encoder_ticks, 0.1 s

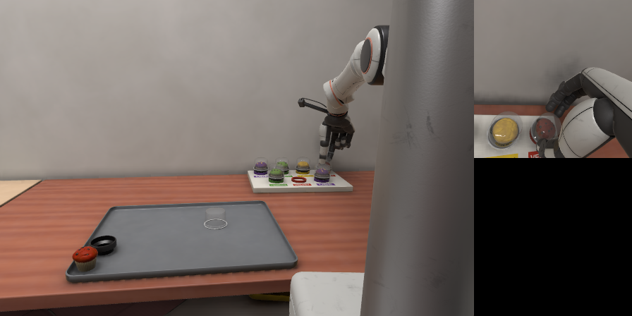R joints 3 64 41 -24 41 21, 961 -46 877, 11 10 -99, 91 -41 6, 53, tips 21 29 177, 34 104 178, 9 104 178, -14 57 91, -31 58 81. Torso joints 491. Base. Camera -215 249 1143, 97 2 -22, 3 -100 0
2081,2782,2513,1777,2509,2290,53,21,29,177,34,104,178,9,104,178,-14,57,91,-31,58,81,491,0,0,2048

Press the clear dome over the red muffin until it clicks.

2081,2768,2510,1777,2528,2278,53,22,29,177,33,104,178,9,103,178,-14,57,93,-30,55,84,491,0,0,2048
